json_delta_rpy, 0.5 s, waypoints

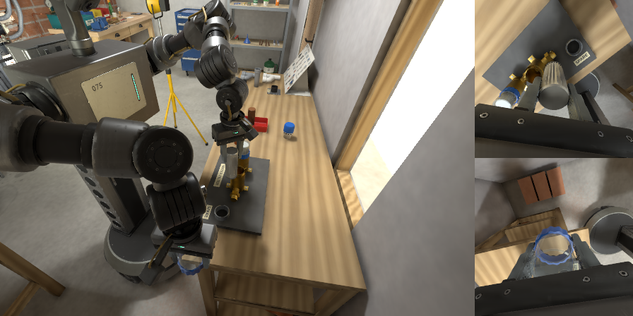R 590 -328 216, 0 0 -100, -98 -22 0, 58. L 548 -5 241, 0 0 -100, -68 -73 0, 41. Base. Camera 742 -485 692, -26 70 -66, 93 37 4

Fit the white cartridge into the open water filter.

{"right": {"position": {"x": 0.2, "y": -0.2, "z": 0.1}, "grip": 0.43}, "left": {"position": {"x": 1.6, "y": 65.5, "z": -20.5}, "rotation": {"roll": 0.1, "pitch": 0.1, "yaw": 0.1}, "grip": 0.32}, "base": {"forward": 0.1, "left": 0.0, "turn_left": 0.0}}
